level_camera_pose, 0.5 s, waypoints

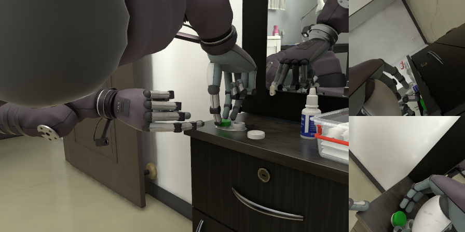R 95 141 632, -2 100 3, 59 -1 81, 35, tips 15 17 139, 23 67 140, 6 67 140, -9 32 70, -22 32 63. L 27 145 620, 96 12 26, -26 0 97, 40, tips 15 -3 139, 15 -81 141, 7 -35 80, -9 -32 70, -22 -31 62. Camera 789, -1 21 98, 100 4 0
R524535408498600503559499581035t500500500i500500500m500500500r500500500l500500500 L507536405596512526474500597040t500500500i500500500m500500500r500500500l500500500

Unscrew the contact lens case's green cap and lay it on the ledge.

R524537408498600503559499581030t500505500i500496500m500495500l500499500 L507536405596512526474500597039i500499500m500501499r500500499
